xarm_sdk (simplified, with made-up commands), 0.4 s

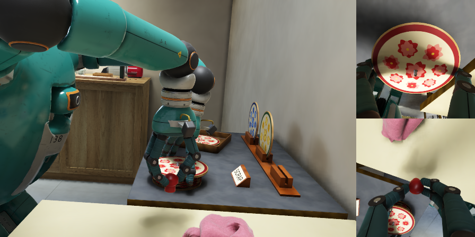R 457 -230 84, 0 0 -100, -90 -44 0, 20, tips 0 -20 144, 12 18 146, -12 18 146. L 463 -44 36, -18 -7 -98, 40 -92 0, 126, tips 0 85 140, 12 -86 140, -12 -85 140. Base. Camera 486 -883 338, -3 98 -20, 100 5 6
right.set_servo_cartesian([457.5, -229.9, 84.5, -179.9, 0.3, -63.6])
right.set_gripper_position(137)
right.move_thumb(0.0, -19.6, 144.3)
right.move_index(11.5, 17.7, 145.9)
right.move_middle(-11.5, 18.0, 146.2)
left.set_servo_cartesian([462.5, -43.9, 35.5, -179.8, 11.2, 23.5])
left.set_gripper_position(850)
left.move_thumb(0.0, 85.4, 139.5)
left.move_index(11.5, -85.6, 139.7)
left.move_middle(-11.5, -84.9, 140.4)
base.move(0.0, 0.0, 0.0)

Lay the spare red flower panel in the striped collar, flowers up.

right.set_servo_cartesian([457.4, -229.9, 84.6, -179.9, 0.3, -63.6])
right.set_gripper_position(36)
right.move_thumb(0.0, 9.7, 128.9)
right.move_index(11.5, -7.2, 133.9)
right.move_middle(-11.5, -7.9, 134.2)
left.set_servo_cartesian([462.5, -43.9, 35.7, -179.8, 11.2, 23.5])
left.move_thumb(0.0, 92.8, 133.8)
left.move_index(11.5, -92.5, 135.0)
left.move_middle(-11.5, -92.2, 135.4)
base.move(-0.2, 0.0, 0.0)
